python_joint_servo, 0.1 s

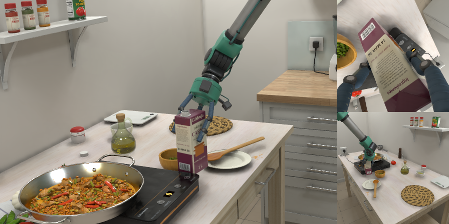R joints -45 2 46 95 64 50 -129, 324 582 165, -40 57 -72, -81 -58 0, 83. Torso joints 183. Camera -1115 1041 700, 92 -26 -28, -29 -96 -7
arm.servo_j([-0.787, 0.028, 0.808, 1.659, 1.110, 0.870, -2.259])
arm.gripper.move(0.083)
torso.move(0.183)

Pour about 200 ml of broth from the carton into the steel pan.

arm.servo_j([-0.791, -0.023, 0.758, 1.681, 1.064, 0.895, -2.159])
arm.gripper.move(0.077)
